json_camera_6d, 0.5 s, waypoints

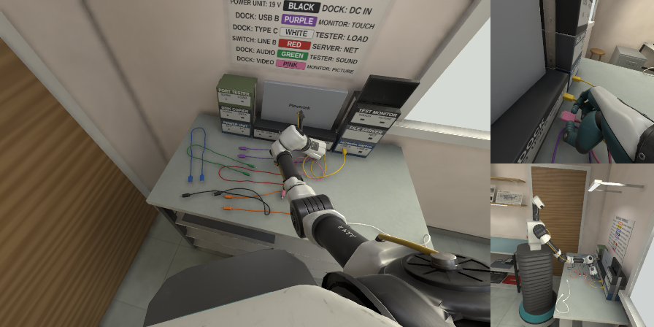R 304 -60 865, 15 16 98, 97 16 -18, 7, tips 18 31 107, 18 61 109, 6 45 62, -11 43 56, -22 42 51. Base. Head -13 52. Camera 1490, 0 -60 -80
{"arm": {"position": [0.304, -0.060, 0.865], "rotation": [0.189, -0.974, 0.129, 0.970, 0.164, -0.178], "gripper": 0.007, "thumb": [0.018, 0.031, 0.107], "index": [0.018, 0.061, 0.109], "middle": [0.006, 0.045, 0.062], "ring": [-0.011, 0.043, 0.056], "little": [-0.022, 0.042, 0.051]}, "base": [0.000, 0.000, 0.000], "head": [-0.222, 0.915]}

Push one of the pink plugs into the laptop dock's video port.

{"arm": {"position": [0.306, -0.063, 0.868], "rotation": [0.192, -0.971, 0.141, 0.971, 0.167, -0.171], "gripper": 0.000, "thumb": [0.020, 0.053, 0.094], "index": [0.023, 0.038, 0.093], "middle": [0.006, 0.045, 0.062], "ring": [-0.011, 0.043, 0.056], "little": [-0.021, 0.041, 0.051]}, "base": [0.000, 0.000, 0.000], "head": [-0.223, 0.914]}
